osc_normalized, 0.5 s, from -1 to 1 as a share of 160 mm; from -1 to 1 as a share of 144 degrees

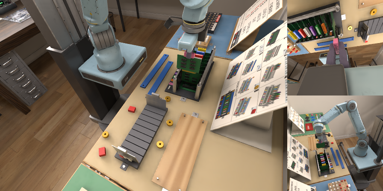R 518 -57 212, 0 0 -100, -1 -100 0, 9. Base. Camera 629 -546 567, -37 53 -76, 88 46 -11

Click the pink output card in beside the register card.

[0.036, 0.135, -0.098, -0.001, 0.001, 0.000, 1.00, 0.000, 0.000, 0.000]
